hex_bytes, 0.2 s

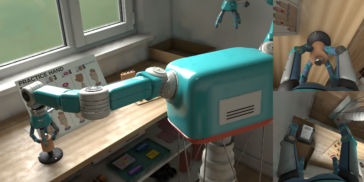R 468 469 1642, 0 100 0, -94 0 -35, 126, tips 0 -73 123, 72 0 123, 0 72 123, -72 0 123. L -410 710 1000, 0 100 1, 97 -1 22, 38, tips 0 26 122, 26 0 122, 0 -25 122, -26 0 122. Base. Camera 797, -3 46 89, 100 7 0

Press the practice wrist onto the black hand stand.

8008008008008008000008008008008008008008008008008008008007FE7FC806800800800D14800800800800800800800800800800800800800800800
